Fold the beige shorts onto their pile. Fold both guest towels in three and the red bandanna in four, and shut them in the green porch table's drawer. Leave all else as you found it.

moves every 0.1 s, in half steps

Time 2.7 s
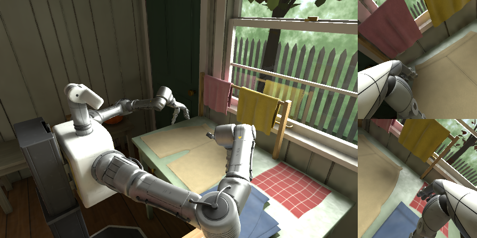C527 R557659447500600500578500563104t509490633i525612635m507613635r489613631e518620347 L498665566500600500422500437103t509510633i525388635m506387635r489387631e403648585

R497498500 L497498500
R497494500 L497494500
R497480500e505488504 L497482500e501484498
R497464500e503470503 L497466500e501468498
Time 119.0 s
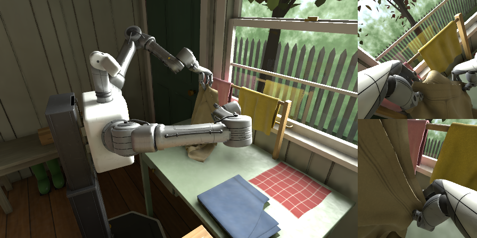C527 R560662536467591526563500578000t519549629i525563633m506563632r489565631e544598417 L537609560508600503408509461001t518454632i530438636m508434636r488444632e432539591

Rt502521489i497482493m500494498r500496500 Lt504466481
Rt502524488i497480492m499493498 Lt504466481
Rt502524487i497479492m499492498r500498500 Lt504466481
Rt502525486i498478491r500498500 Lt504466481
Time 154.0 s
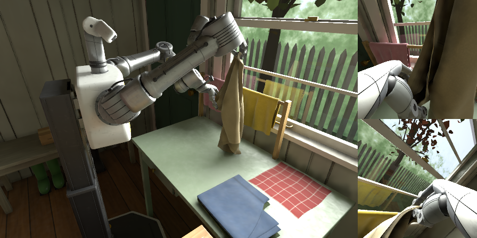C527 R570555518543590499590457497000t519551631i528562637m505558635r489553631e528520429 L551622528545587480459500409052t513481634i525414635m506411635r489411632e474561589

Rt503530482 Lt500499500i500502500m500501500r500503500
Rt503530482 Lm500501500r500501500
Rt503530482 Lt500498500i500504500m500504500r500503500
Rt503530482 Lm500505500r500504500
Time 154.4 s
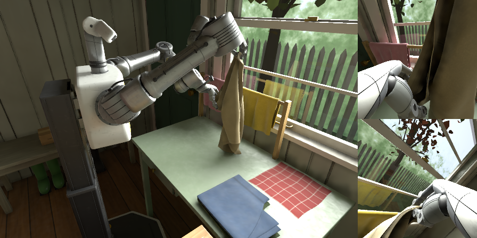C527 R570555518543590499590457497000t519551631i528562637m505558635r489553631e528520429 L551622528545587480459500409050t513482634i525416635m506415635r489414632e474561589

Rt503530482 Lt500497500i500501500m500501500r500506500
Rt503530482 Lt501489499i500505500m500502500r500506500
Rt503530482 Lt500498500i500503500m500503500r500502500
Rt503530482 Lt500497500m500503500r500503500
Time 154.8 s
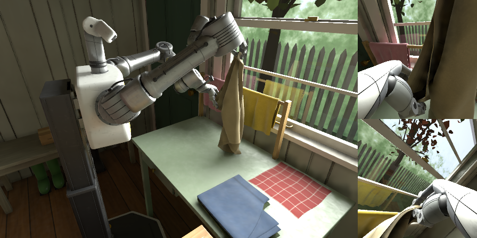C527 R570555518543590499590457497000t519551631i528562637m505558635r489553631e528520429 L551622528545587480459500409041t514476634i524420635m506418635r489419632e474561589

Rt503530482 Lt501488498i500507499m500505499r500505500
Rt503530482 Lt500502500i500499500m501500500r500501500
Rt503530482 Lt500503501i500501501m500503501r500501500
Rt503530482 Lt499499500i500501500m500501500r500502500
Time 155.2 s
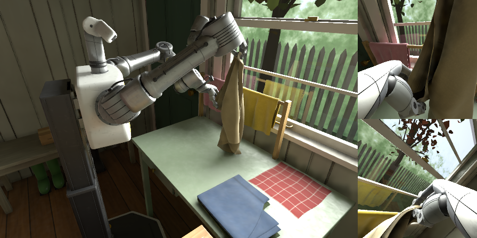C527 R570555518543590499590457497000t519551631i528562637m505558635r489553631e528520429 L551622528545587480459500409038t514476634i525422635m507421636r489422632e474561589

Rt503530482 Lt501486497i500508499m500504499r500504500
Rt503530482 Lt502481496i499510498m500505499r500504500
Rt503530482 Lt501483495i499510498m500505499r500503500
Rt503530482 Lt500491498m500504499r500503500
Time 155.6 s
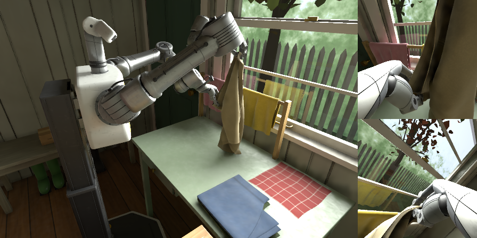C527 R570555518543590499590457497000t519551631i528562637m505558635r489553631e528520429 L551622528545587480459500409009t518456630i524434633m507426634r489427632e474561589

Rt503530482 Lt499493498i500505499m500504499r500504500
Rt503530482 Lt499498500r500504500
Rt503530482 Lt499492497i500506498m500505499r500503500
Rt503530482 Lt499493498i500506499r500503500
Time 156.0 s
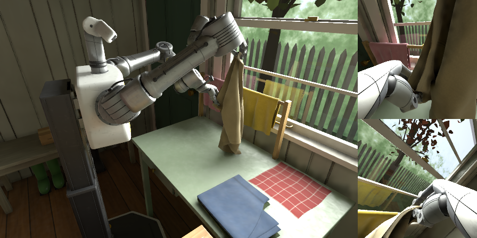C527 R570555518543590499590457497000t519551631i528562637m505558635r489553631e528520429 L551622528545587480459500409002t519452629i524436633m507431633r489431632e474561589

Rt503530482 Lt500485494i499511497m500506499
Rt503530482 Lt501484493m500505499r500503500
Rt503530482 Lt502478489i498516494m499507498r500503500
Rt503530482 Lt502479489m499507498r500503500
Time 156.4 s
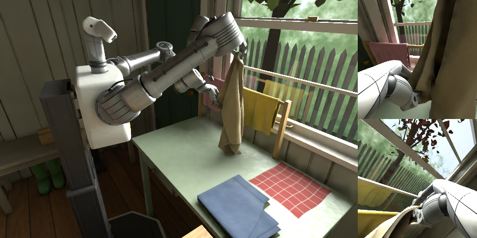C527 R570555518543590499590457497000t519551631i528562637m505558635r489553631e528520429 L551622528545587480459500409000t519450630i525436634m506436633r489435632e474561589

Rt503530482 Lt502476487i497519493m500507498r500503500
Rt503530482 Lt502475486i497520492m500507498
Rt503530482 Lt503474486i497521492m500508498r500502500
Rt503530482 Lt503474485i498522491r500502500
Rt503530482 Lt503473485
Rt503530482 Lt503473485i498523490m500508497r500502500
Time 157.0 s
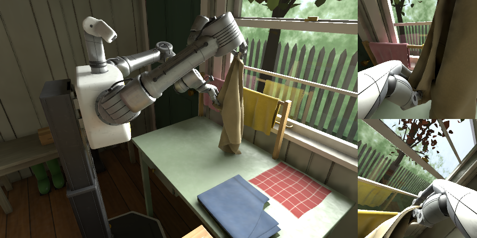C527 R570555518543590499590457497000t519551631i528562637m505558635r489553631e528520429 L551622528545587480459500409000t519449630i525435635m506438633r489439632e474561589

Rt503530482 Lt503473485
Rt503530482 Lt503474485i496524490
Rt503530482 Lt503474485r500501500
Rt503530482 Lt503474485m500509496r500501500
